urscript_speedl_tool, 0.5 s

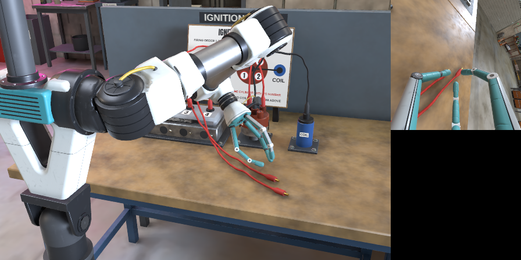R 194 623 1071, 50 64 -59, -49 -36 -80, 31, tips 0 -22 200, 19 11 200, -19 11 199. Base. Camera 699, -2 43 90, 100 4 0

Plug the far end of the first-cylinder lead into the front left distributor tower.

speedl(in_tool([-0.001, -0.011, 0.034, -0.01, 0.05, -0.05]), a=5)
rq_move(211)
set_thumb([0.000, 0.000, 0.000])
set_index([0.000, 0.000, 0.000])
set_middle([0.000, 0.000, 0.000])
set_base([0.000, 0.000, 0.000])
